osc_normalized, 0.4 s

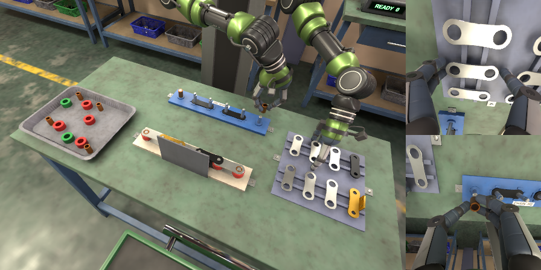R 332 164 940, 0 0 -100, -9 -100 0, 8, tips 0 -13 145, 12 13 147, -12 11 146. L 428 344 861, -2 0 -100, 97 -23 -2, 98, tips 0 58 146, 12 -57 146, -12 -57 147. Base. Camera 884 43 1439, -62 -9 -78, -18 98 2

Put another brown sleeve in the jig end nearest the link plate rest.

[0.005, -0.011, -0.120, 0.000, 0.000, 0.000, 1.00, 0.000, 0.000, 0.000, 0.000, 0.000, 0.000, 0.000, 0.000, 0.000, 0.000, 0.000, 0.000, 0.000, 0.000, 0.000, -0.55, 0.000, 0.000, 0.000, 0.000, 0.000, 0.000, 0.000, 0.000, 0.000, 0.000, 0.000, 0.000]
